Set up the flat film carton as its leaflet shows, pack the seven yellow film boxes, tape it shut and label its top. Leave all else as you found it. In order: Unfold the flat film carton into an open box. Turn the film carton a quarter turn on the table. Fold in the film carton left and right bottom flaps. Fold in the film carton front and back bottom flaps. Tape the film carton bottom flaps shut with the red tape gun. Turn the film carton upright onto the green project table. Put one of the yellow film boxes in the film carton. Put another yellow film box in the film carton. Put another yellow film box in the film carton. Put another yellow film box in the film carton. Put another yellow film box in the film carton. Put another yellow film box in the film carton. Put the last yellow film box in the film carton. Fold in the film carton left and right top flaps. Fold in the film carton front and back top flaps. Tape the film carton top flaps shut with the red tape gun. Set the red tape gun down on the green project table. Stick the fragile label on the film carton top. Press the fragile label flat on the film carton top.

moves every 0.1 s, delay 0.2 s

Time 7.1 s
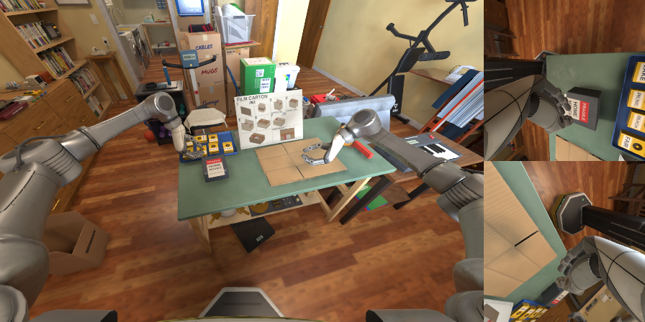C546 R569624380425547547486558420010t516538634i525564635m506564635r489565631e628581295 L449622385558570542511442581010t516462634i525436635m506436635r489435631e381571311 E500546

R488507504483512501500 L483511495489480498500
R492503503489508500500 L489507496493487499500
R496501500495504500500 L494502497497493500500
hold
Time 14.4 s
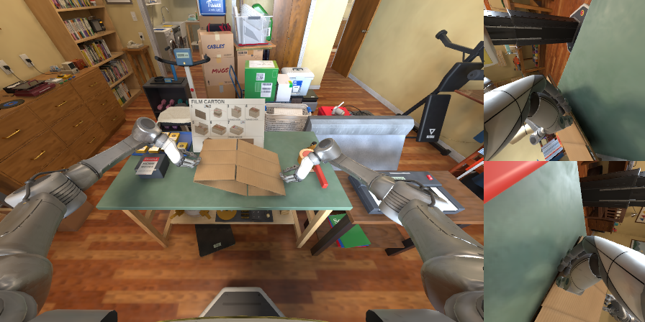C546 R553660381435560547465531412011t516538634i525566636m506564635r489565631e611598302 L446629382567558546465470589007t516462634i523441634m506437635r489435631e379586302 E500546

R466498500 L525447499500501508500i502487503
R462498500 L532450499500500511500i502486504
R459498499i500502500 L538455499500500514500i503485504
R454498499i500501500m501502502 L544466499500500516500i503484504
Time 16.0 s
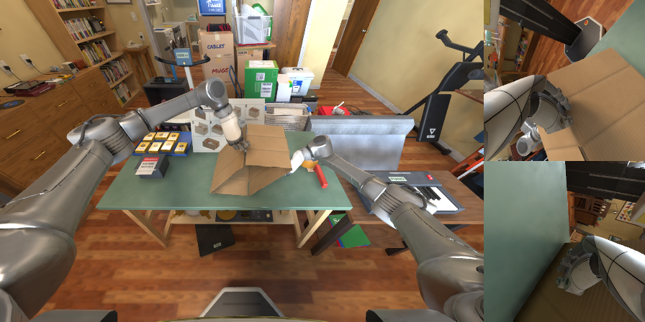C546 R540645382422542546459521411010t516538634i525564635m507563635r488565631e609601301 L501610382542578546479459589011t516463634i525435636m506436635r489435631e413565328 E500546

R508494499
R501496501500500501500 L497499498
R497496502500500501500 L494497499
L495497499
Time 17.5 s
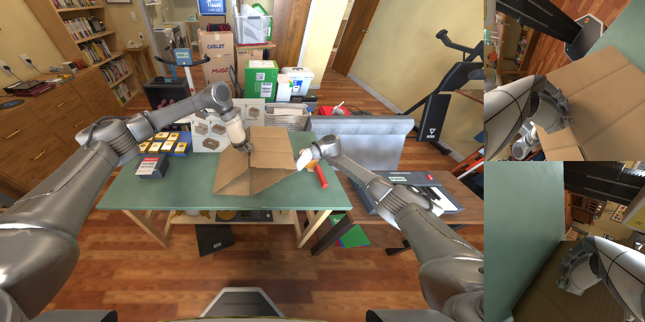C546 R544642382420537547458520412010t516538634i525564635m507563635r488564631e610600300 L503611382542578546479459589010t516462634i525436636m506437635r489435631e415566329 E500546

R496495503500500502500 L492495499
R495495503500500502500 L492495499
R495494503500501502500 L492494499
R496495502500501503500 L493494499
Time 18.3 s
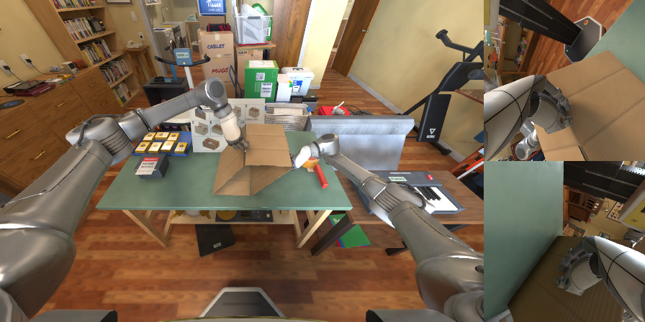C546 R542638385418532547456516412010t516538634i525564635m507563635r488564631e606601303 L497608382542578546479459589010t516462634i525436636m506437635r489435631e411564328 E500546

R496495503501500503500 L493495498
R496494503501500503500 L492494498
R494494502500500503500 L486492499
R490494501500500505500 L478489499
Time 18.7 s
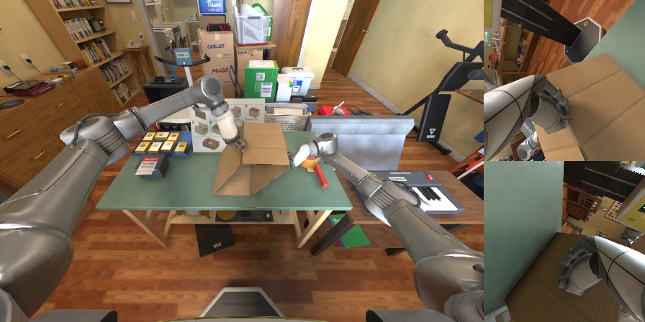C546 R540637387416529547456515412010t516538634i525564635m507563635r488564631e604601304 L495606382542578546479459589010t516462634i525436636m506437635r489435631e409564327 E500546

R483494500500500507500 L467485499
R477495499500500509500 L459483499
R471496498500500510500 L455484499500500498500
R467499498500501510500 L454487499500500496500
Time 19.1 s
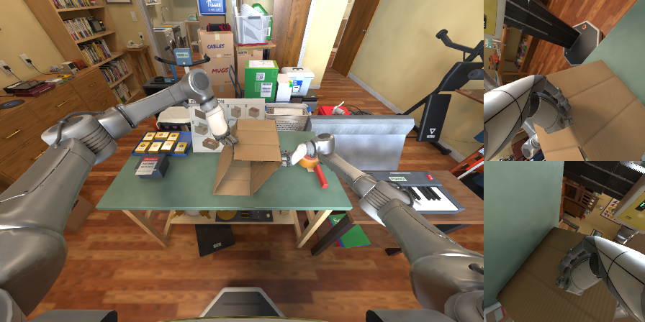C546 R534634388414521546455511411010t516538634i525564635m507563635r488564631e599603305 L483601382542578546479459589010t516462634i525436636m506437635r489435631e400561324 E500546

R468500498500501509500 L456491499499500495500
R474500498501500508500 L459495501500500493500
R485500499501500505500 L465509504500500488500
L471524506500500482500
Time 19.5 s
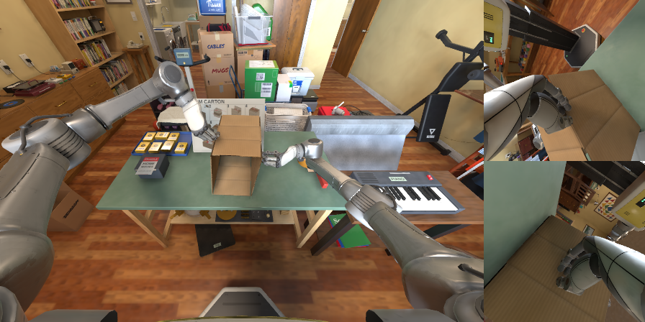C546 R522634388412509547454505412010t516538634i525564635m507563635r488564631e592608306 L465597382548575546476461589010t516462634i525436636m506437635r489435631e388561317 E500546

L475539509500500476500
L477546511500500471500
L482550510500500469500
L488550507500499469500
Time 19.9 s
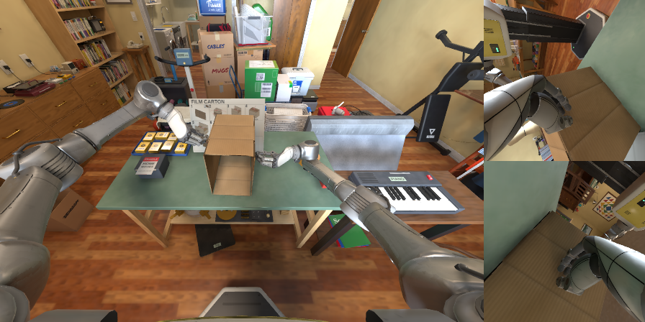C546 R521634388412508547453504412010t516538634i525564635m507563635r488564631e590609306 L455609386569556545465471589010t516462634i525436636m506437635r489436631e383578309 E500546

L496549503501499470500
L503546500501499471500
L506537499501499476500
L507527499500499483500
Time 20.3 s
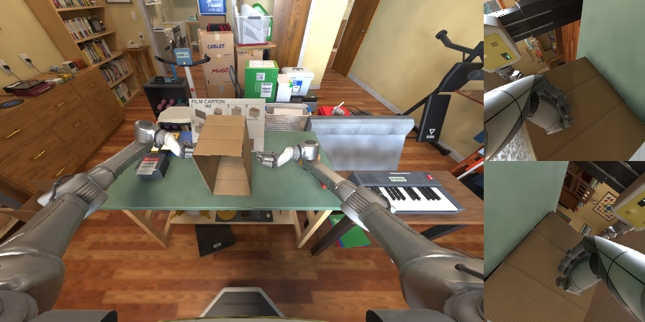C546 R521634388412508547453504412010t516538634i525564635m507563635r488564631e591609306 L452628389587522545456489589010t516462634i525436636m506437635r489436631e393598306 E500546

L505514499500499491500
L504505498
hold
hold
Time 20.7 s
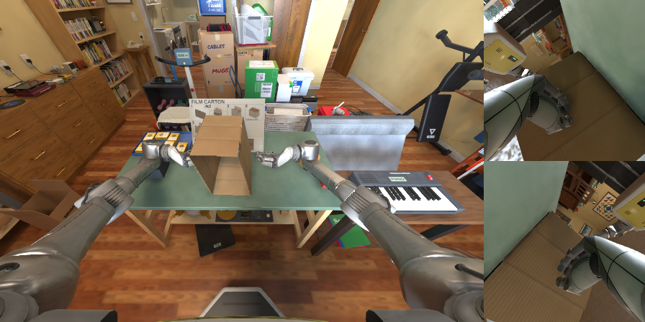C546 R521634388412508547453504412010t516538634i525564635m507563635r488564631e590609306 L452633390588507546454495589010t516462634i525436636m506437635r489436631e403603309 E500546

hold
hold
R500498499
R501498499
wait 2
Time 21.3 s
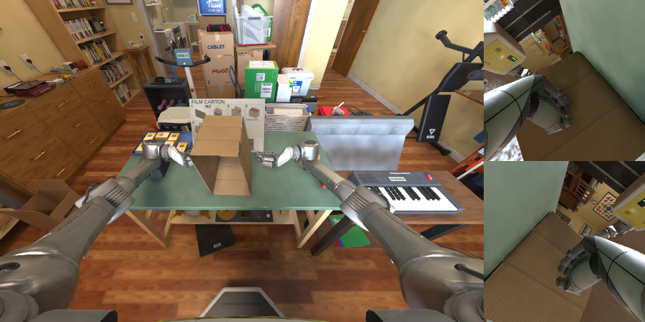C546 R521634388412508547453504412010t516538634i525564635m507563635r488564631e590609306 L453633390588507546454495589010t516462634i525436636m506437635r489436631e403603309 E500546

hold
R499499499 L507504496499501500500
R497499498500501500500 L511504497
R495499498500502500500 L518505498499502500500
R495499499500502500500 L524505498498503499500
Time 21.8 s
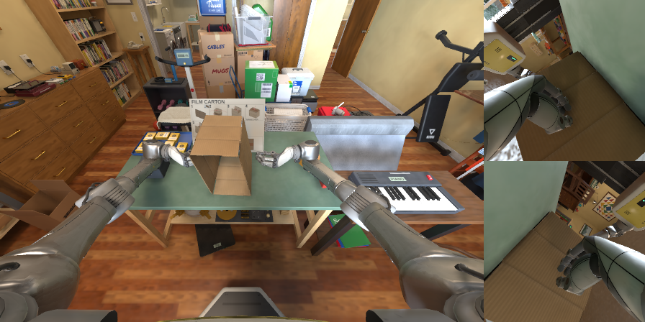C546 R521634388412508547453504412010t516538634i525564635m507563635r488564631e591609306 L454633390588508546454495589010t516462634i525436636m506437635r489436631e404603309 E500546

R495501501499502500500 L527506499498504499500
R494503503 L525509501
R501504505500499500500 L495504505499499500500 B500500500
R502503507500499500500
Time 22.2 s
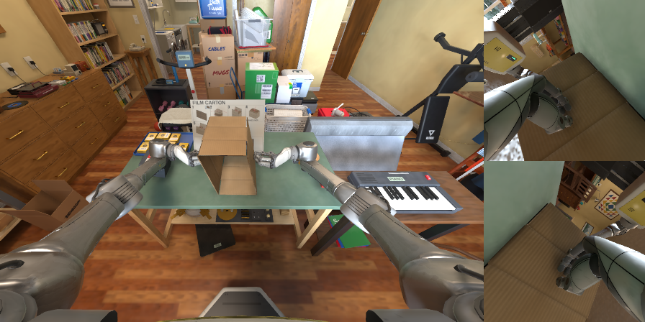C545 R518633390414508550451504413008t516538634i524561635m507563635r488564631e589611309 L460633392590507543457495590010t516462634i525436636m506437635r489437631e409603316 E500546

hold
hold
hold
L497499496500499503500
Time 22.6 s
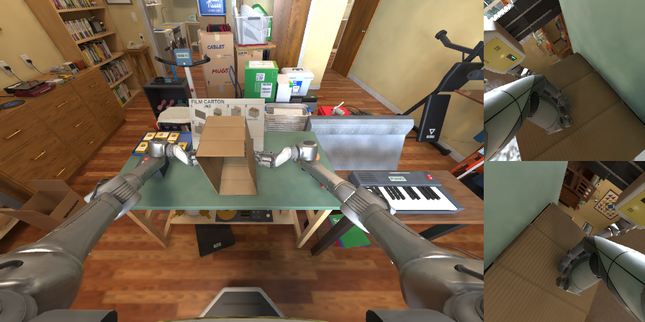C546 R519634388413508549451504413009t516538634i525563635m507563635r488564631e590610305 L458633391589508544456496590010t516462634i525436636m506437635r489436631e407602311 E500546

L496497496500499507500
L495494495501499510500
L496493494501499511500
L498494494500499511500
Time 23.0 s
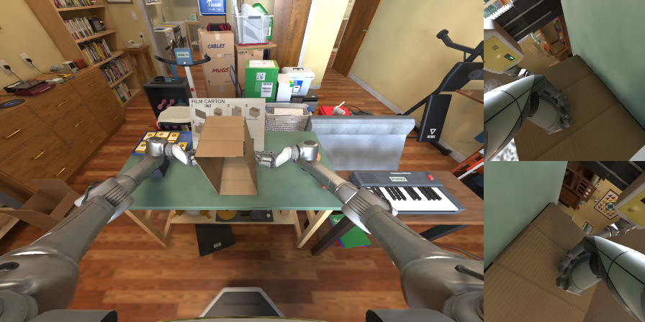C546 R519633388413508549451504413009t516538634i525563635m507563635r488564631e592610304 L457633390588515545455492589010t516462634i525436636m506437635r489436631e400602307 E500546

L499496496500499509500
L499498497
hold
hold
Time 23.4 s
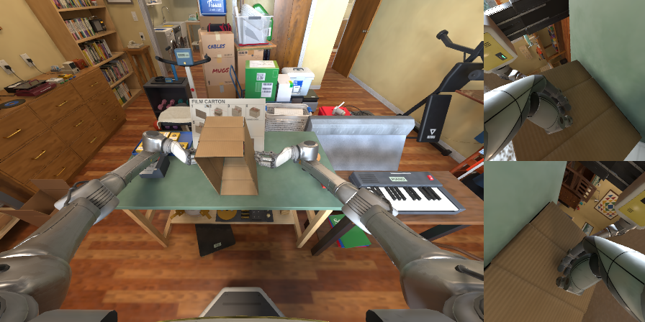C546 R519633388413508549451504413009t516538634i525563635m507563635r488564631e591610304 L456632389585526547455486588010t516462634i525436636m506437635r489436631e394600305 E500546

hold
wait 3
L502500498
hold
hold
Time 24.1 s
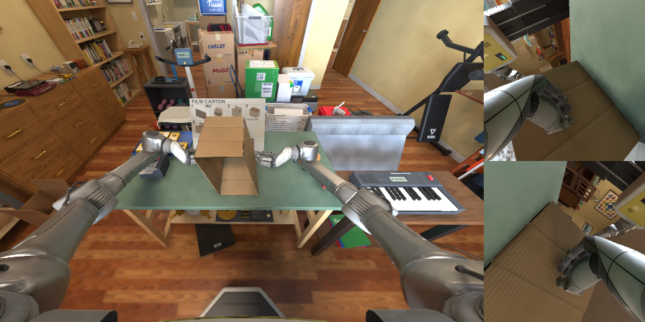C546 R519633388413508549451504413009t516538634i525563635m507563635r488564631e592610304 L456632388585525547456486589010t516462634i525436636m506437635r489436631e394600305 E500546

hold
R502499499 L504499499
R505499499 L508500499
R509499500500499500500 L514500500500500499500
R512500500500498500500 L519501500500500498500
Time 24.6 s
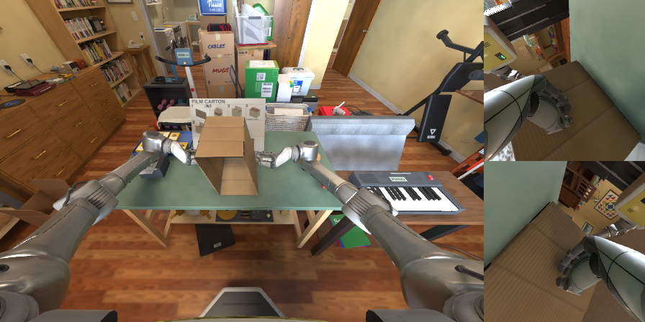C546 R519633388413508549451504413009t516538634i525563635m507563635r488564631e592610304 L457632388585525547456486589010t516462634i525436636m506437635r489436631e394600305 E500546

R512500501 L521501500500500497500
R510500501500499500500 L520502500499500497500
R505499500500499500500 L518501499499500497500
R499499499 L515501499500500496500
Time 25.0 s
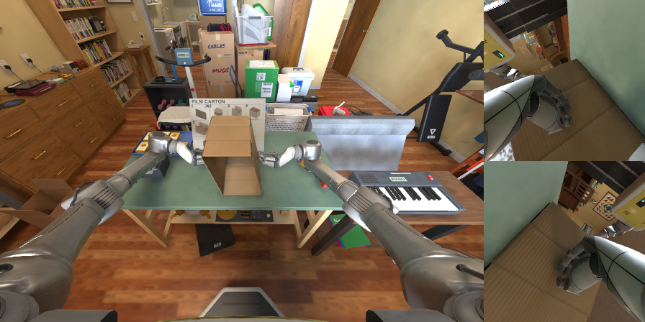C546 R524634388412508547453504412009t516538634i525563635m507563635r488564631e592608306 L464633389586523546455488589010t516462634i525436636m506437635r489436631e399602306 E500546

R496498499 L511500499501500496500
R495496499i501505501m500502501 L508498499500500496500r499494502
R494489499499500500500i501507502 L506492499499500497500r499492503
R495482498497500500500i501507502m500505502 L504486498498500497500m501495503r499492503
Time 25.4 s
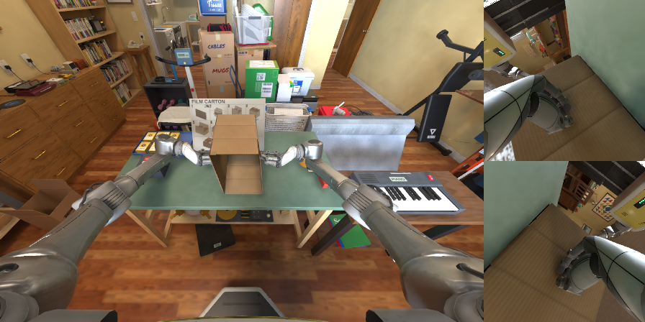C546 R525633389412508547454504411006t516538634i524559634m507561634r488564631e591607306 L468633389587518546455491589009t516462634i525436636m506439634r489441629e402604307 E500546

R495475495492501500500m500506503 L504478496494499496500r500491503
R494472493486501500500i501508503m499507504r501501500 L504473494488498495500m501494503r500491503
R493471491480502500500i501508503m499508504 L503472492482498495500m501493503r500491503
R493472490476502500500i502509503 L502472490477497496500m500492503r500491503
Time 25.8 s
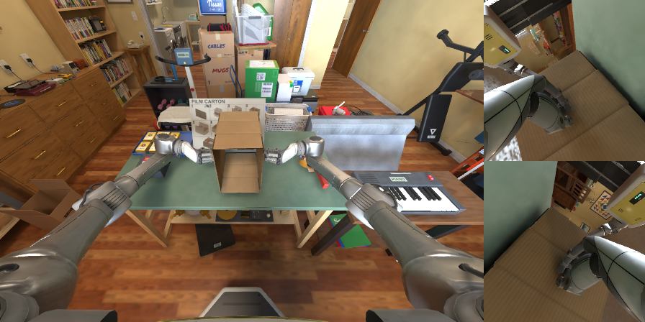C546 R525626388412512546453497412006t516538634i524560634m507560633r488564631e596606305 L469627388587517546454500589007t516462634i525437635m507440634r488439630e400604306 E500546

R493477489474502501500i502509503m500509504r500501501 L503476489474497497500i500497501m500492504
R492481488473502501500i502509503 L503480489473497498500m500491504r500492503
R492486488473502501500i502510502m501510504 L503484489473498499500
R492488489474502500500 L503487489474498500500i501496501m500491504r500494502
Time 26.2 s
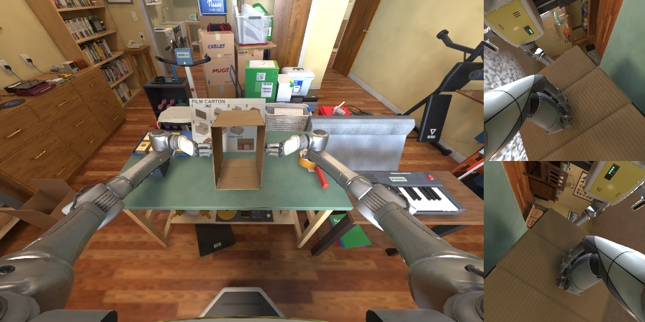C546 R524617384414527542450468419007t516538634i525562635m506561634r489564631e601605303 L468618385587527542451531581008t516462634i524438635m507439634r488435631e395604303 E500546

R492493489474502500500m501511504 L503492489474498500500
R491497489473502500500i501509502 L504496490473497501500i501496501m500490503r500496501
R492502489473502500500i501509502m500511504r499501500 L504501489473497502500m500490503
R491506490473502500500m500512504 L504505489473497502500i501495501r500497501
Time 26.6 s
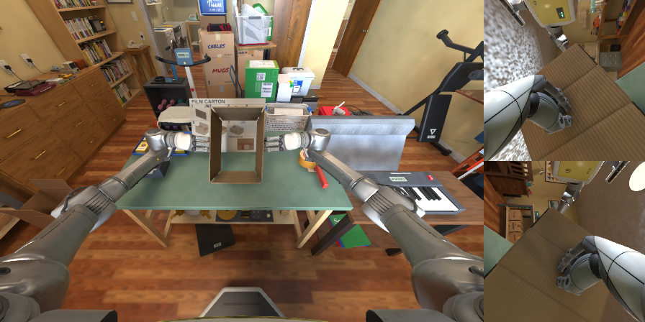C546 R523614380415541532448441438008t516538634i525563635m506561635r489564631e604605301 L467614381586541532449559563008t516462634i525438635m506438635r489433632e391603301 E500546

R491511490473503500500 L504510489473497503500
R491514489473503500500m501512504 L504514490473497503500m500489503r500499500
R491520489474502500500m501513504r500499500 L504519490474497504500m500489504
R491523490476502500500 L504523490475497505500i500495501m500488504
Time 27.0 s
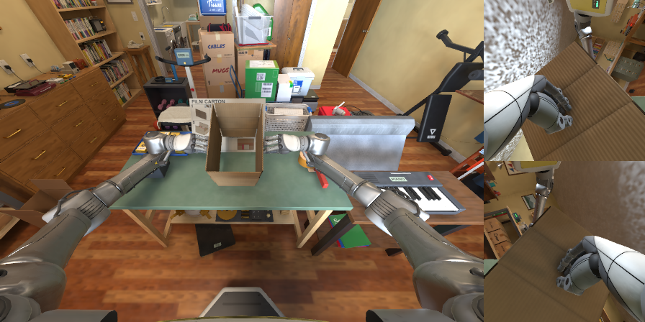C546 R523618376415550518447422467009t516538634i525564635m506562635r488565631e606607298 L466617376583553517444576534008t516462634i525437635m506438635r489433632e388604298 E500546

R491523491480502500500m501513504 L504522492479498505500i500494502r500502499
R492521492485502499500 L505521494484498505500m501487505r500503499
R493517494490502499500i501509503 L506517496490500504500i501495502m501486505r500503499
R493514495494502499500m501513504 L507514498494501504500m501486505
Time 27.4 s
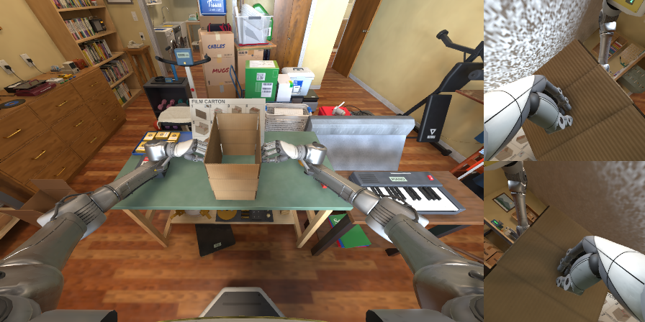C546 R522627372415553504447415495009t516538634i525564635m506562635r488564631e605611295 L465626373580560502440580506008t516462634i524437635m506439634r489433632e387605296 E500546

R493510496496501500500m501513504 L507510499496501503500m501486504
R492509496497501499500m501512504 L507509498497501503500
Ri501508502 L508508499
L509507499
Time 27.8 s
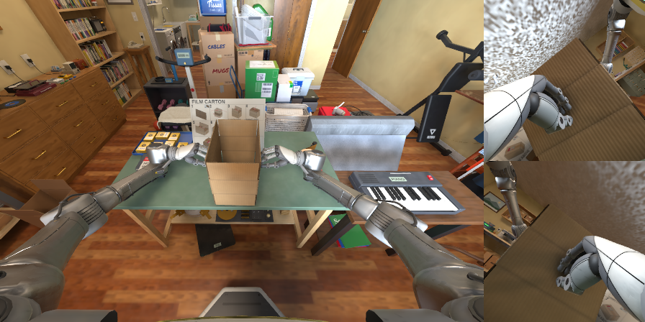C546 R522631372415553502448415504011t516538634i525565636m507566636r488564631e605613294 L464631373579562497438579499011t516462634i525434636m507435636r489435631e388605298 E500546

Rm500508503 Li501499500m500491503
Ri501507501m500507503
R491505498i501506501 L508505498i501500500m500492503
R495504497500499498500m501506503 L504503499501502506500i500500501
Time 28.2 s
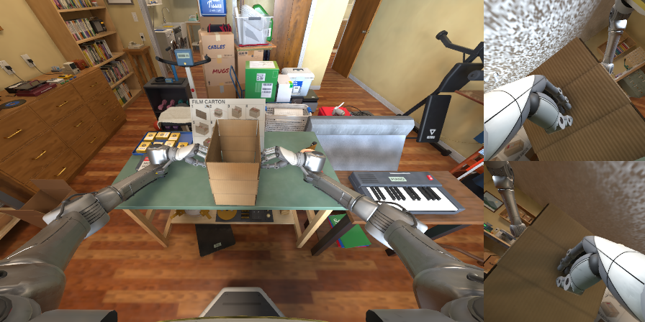C546 R522631372415553502447415505012t516538634i525565636m507567636r488564631e605613294 L464631374579562497438579498012t516462634i526434636m507434636r489435631e389605298 E500546

R500502498501499496500m501505503 L499501499501502509500i499501500
R508497501503500493500i501504501 L491495496501503513500i499502499m500494502
R514490506504500489500i501502501m500502502 L485490490501505515500i499502499
R515482515505501485500i500497499m499497499 L484482481500507516500m500502499
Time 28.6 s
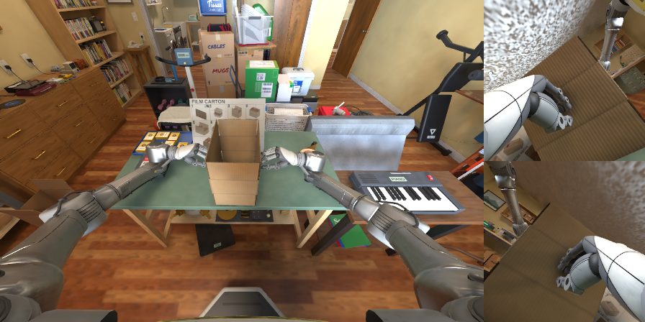C546 R524632371417556503444417503016t516538634i525570637m507570638r488564631e607611293 L462632372573569495431573500014t516462634i525435636m507429638r489435631e386602298 E500546

R512478524506502482500i499494498m499494497 L487479473497508515500m500507497
R508477530506502479500m500494497 L490478468495509514500m500507497
R507476533507502477500m500496498 L491478465494509514500m500505498
R506475533507502477500i500499500 L492477464494510514500
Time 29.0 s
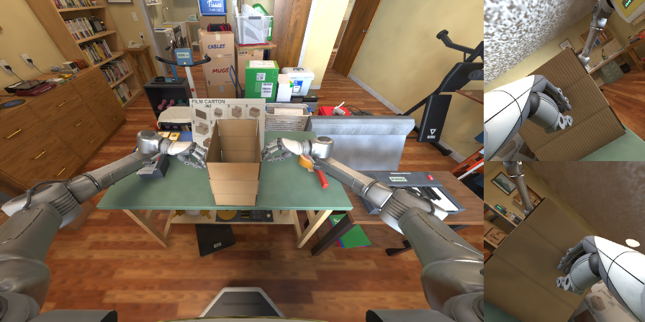C546 R529625381433574509426433499012t516538634i525565635m507566636r488564631e612597301 L456625363556582487418557507011t516462634i525436636m507434636r489435631e375589297 E500546

R505474533507503478500i500499500 L493477463494510513500
R503473535506503481500 L496475462495508511500
R499473536505502485500 L500474461496506508500
R494472538503501491500 L505472458497504505500
